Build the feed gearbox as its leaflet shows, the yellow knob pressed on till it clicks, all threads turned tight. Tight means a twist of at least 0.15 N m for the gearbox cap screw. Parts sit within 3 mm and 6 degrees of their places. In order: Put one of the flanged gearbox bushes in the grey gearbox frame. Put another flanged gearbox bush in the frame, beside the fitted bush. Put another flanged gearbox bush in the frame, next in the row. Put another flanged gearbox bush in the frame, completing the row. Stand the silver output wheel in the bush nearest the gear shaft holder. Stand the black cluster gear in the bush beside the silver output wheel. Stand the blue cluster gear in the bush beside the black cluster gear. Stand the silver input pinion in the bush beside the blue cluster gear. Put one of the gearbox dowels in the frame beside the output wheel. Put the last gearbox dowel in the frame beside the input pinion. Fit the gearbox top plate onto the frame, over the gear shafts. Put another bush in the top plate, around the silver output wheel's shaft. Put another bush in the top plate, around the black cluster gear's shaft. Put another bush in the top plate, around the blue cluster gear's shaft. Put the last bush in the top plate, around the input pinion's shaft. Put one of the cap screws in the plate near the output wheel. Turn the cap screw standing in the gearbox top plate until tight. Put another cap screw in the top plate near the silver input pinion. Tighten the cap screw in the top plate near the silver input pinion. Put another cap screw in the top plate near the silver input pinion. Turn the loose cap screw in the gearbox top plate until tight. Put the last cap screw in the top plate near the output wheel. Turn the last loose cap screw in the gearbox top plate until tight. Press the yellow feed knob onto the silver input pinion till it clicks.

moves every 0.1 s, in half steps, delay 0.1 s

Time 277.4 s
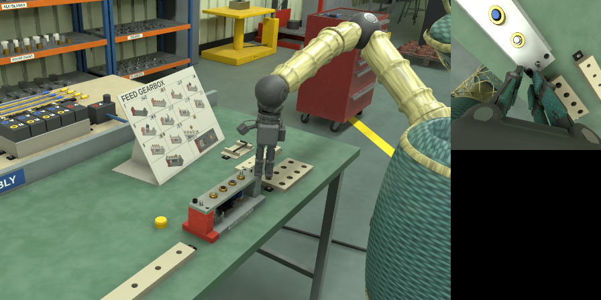C526 R534648531500600499498501600020e614565617

R500502497500500500500e499498498
R500500484500572500500e498464476
R497500481502600499500e499448464
R495500481500606500500e497444459
R492500481500608500500e497442456
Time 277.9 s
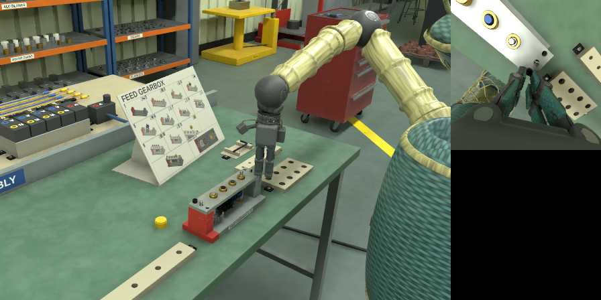C526 R534649530500600500529500596012e614563615

R489500483500608500500e496442451
R486500486500608500500e497444450
R483500489501610502500e497442443
R484500493501600502500e499446446
R488500495501574502500e499460459
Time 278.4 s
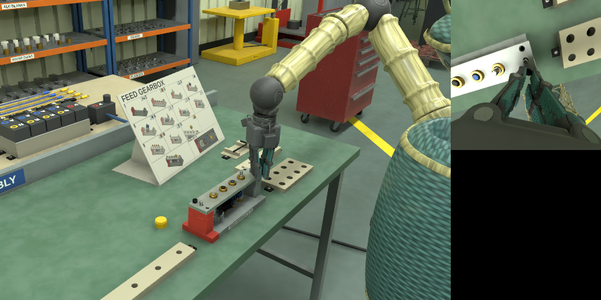C526 R530649527500600500597500524012e613547602

R496500498498522501510
R507500499498450501508
R515500503500400500500e502552553
R518500509500386500500e503564563
R516500513500388500500e503564560
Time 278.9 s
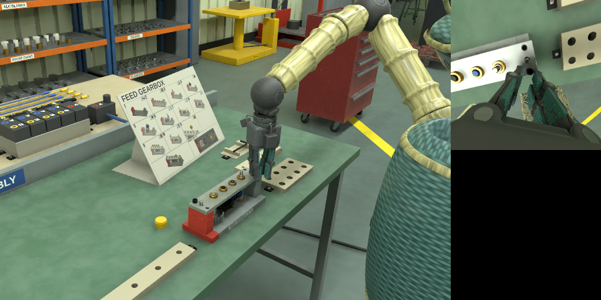C526 R532649527500600500581500558020e614552606

R512500514500390500500e501560551
R509500514500392500500e502558546
R506500516500396500500e502556540
R504502517502400499500e500552534
R500502516502416499500e498542525
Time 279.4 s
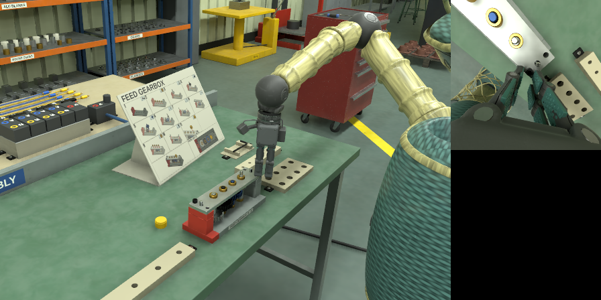C526 R534649532499600500495500600020e614567618

R496500508500442497480e497526515
R499498498500502500500e499498498
R503500487500564500500e500470482
R500500482500596500500e500450469
R497500481500606500500e499444462
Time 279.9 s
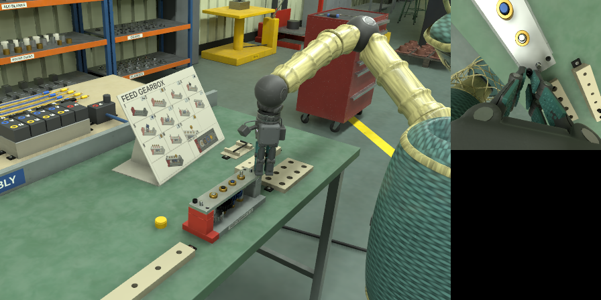C526 R534649531500600500502500600012e614567618

R495500481500608500500e498444457
R490500482500608500500e497444453
R487500485500608500500e497442450
R484500487500610500500e498442447
R484500490500606500500e498444444
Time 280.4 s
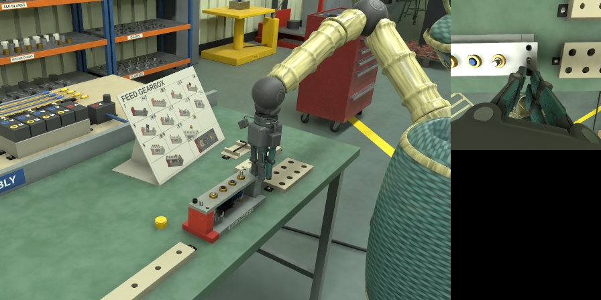C526 R532649527500600500586500550012e614552606

R486500493501584502500e498454454
R492500496501548502510
R503500497500478500508
R513500500498416501500e503546547
R518500509498390501500e504564564
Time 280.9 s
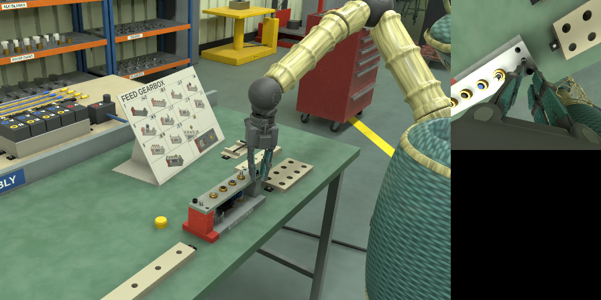C526 R530649526500600500595500532020e613547602

R519500513500386500500e503564560
R513500513502390499500e501560551
R509500514502392499500e502558546
R506500516499394498500e501556541
R504500517499396498500e500554537
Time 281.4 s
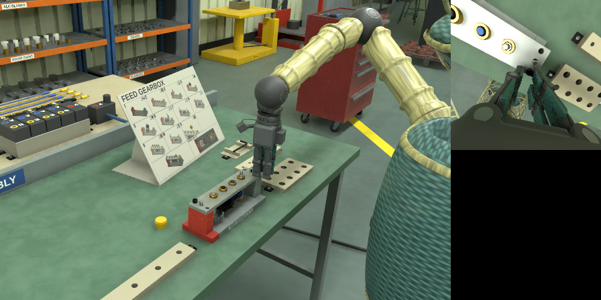C526 R534649530500600500521500598020e614563616

R500502516500408500500e499548530
R499502511500432500500e498534520
R500500503500476500480e498510504
R501500492500540500500e498480486
R500500482502586499500e500454472
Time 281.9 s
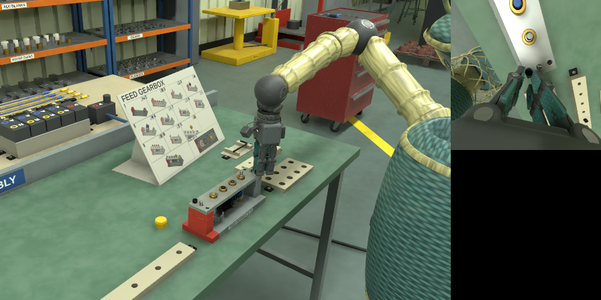C526 R534649532500600499486501599012e614569619

R497500481500604500500e498446463
R495500481500608500500e498444460
R490500482500608500500e497446456
R489500483500606500500e497444453
R486500486501608502500e496444449
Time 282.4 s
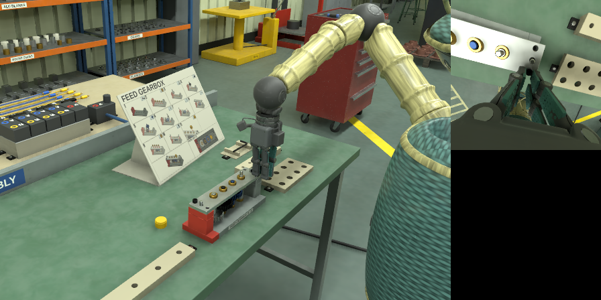C526 R533649528500600500569500573012e614557611

R483500489501610502500e495442444
R484500493500594500500e497450450
R489500496500568500500e500462463
R493500498500538500500e500478479
R497500497500514500500
